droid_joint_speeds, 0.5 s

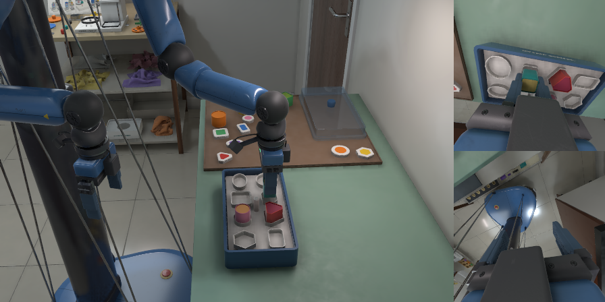R joints 4 -49 142 0 -93 -4, 150 -221 166, 0 0 -100, 0 -100 0, 94. L joints -29 18 73 0 -92 44, 488 -9 91, 0 0 -100, 26 -97 0, 31. Torso joints 812. Base. Camera 607 -883 793, -21 80 -56, 97 23 -3

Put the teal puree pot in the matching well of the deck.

[0.00, 0.00, 0.00, 0.00, 0.00, 0.00, 0.00, 0.00, 0.02, -0.14, 0.00, 0.13, 0.00, 0.78, 0.000, 0.000, 0.000, 0.000]
